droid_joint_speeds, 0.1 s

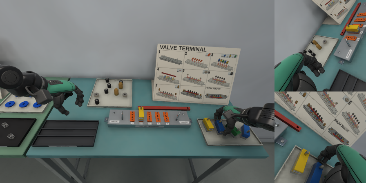R joints 45 72 -49 133 40 -76 64, 446 -239 45, -1 -2 -100, 99 -10 -1, 68, tips 15 5 125, 24 88 125, 6 88 125, -10 40 66, -21 39 59. L joints 132 99 -114 116 98 -66 -13, 431 376 161, -1 0 -100, -86 51 1, 36, tips 15 -22 124, 24 -72 125, 6 -72 125, -10 -40 66, -21 -39 59. Torso joints 243. Base. Camera 121 160 535, 73 -3 -68, -1 -100 4

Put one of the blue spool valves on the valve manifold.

[-0.02, 0.02, 0.00, 0.01, -0.01, 0.02, 0.01, 0.29, 0.000, 0.000, 0.000, 0.000, 0.000, 0.000, 0.000, 0.000, 0.000, 0.000, 0.000, 0.000, 0.000, 0.000, 0.000, 0.00, 0.00, 0.00, 0.00, 0.00, 0.00, 0.00, 0.62, 0.000, 0.000, 0.000, 0.000, 0.000, 0.000, 0.000, 0.000, 0.000, 0.000, 0.000, 0.000, 0.000, 0.000, 0.000, 0.000, 0.000, 0.000, 0.00]
